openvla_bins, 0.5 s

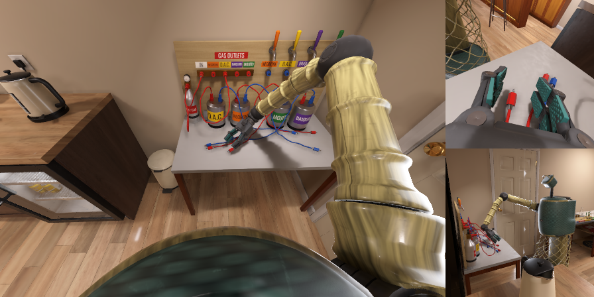R 51 -39 882, -67 74 7, -60 -59 54, 60. Base. Camera 687, 0 -69 -72

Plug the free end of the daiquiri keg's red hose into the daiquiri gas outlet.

131 148 146 128 128 124 68 128 128 128
